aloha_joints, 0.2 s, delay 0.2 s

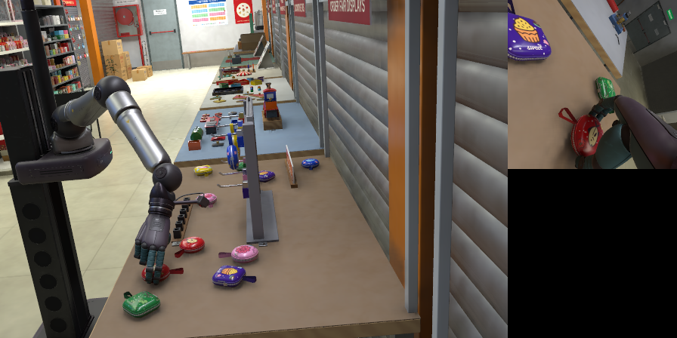R joints 46 71 -9 54 -41 42 65, 419 -587 20, -26 0 -96, 0 -100 0, 65, tips 15 7 124, 24 87 125, 7 87 125, -10 41 66, -21 39 59. Torso joints 674. Base. Camera 702 -1714 617, -1 95 -30, 100 -1 -9
[0.801, 1.240, -0.152, 0.942, -0.709, 0.742, 1.141, 0.68, 0.015, 0.007, 0.124, 0.024, 0.087, 0.125, 0.007, 0.087, 0.125, -0.010, 0.041, 0.066, -0.021, 0.039, 0.059, 0.674, 0.000, 0.000, 0.000]

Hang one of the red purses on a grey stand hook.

[0.797, 1.218, -0.152, 0.967, -0.708, 0.733, 1.148, 0.49, 0.017, 0.033, 0.122, 0.023, 0.072, 0.125, 0.006, 0.074, 0.123, -0.010, 0.040, 0.060, -0.021, 0.040, 0.055, 0.674, 0.000, 0.000, 0.000]
